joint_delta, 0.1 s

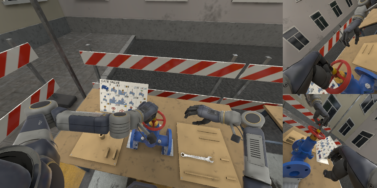R joints 60 32 -46 88 86 -88 -66, 476 -202 1023, 17 42 -89, 34 82 45, 40, tips 15 19 125, 21 74 125, 4 74 125, -12 75 122, -27 77 109. L joints 41 70 -101 127 16 -64 68, 424 4 1076, 32 -19 -93, -80 47 -37, 0, tips 21 -44 81, 17 -51 125, 6 -44 75, -10 -40 67, -22 -39 60. Torso joints 675. Base. Camera 111 12 1540, 70 12 -70, 17 -99 0

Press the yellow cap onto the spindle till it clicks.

R498503500498501501502499t500500501i500500500m500500500r500500500l500500500 L496495488486505500497500t500500500i501509497m500500500r500500500l500500500 T499 B500500500
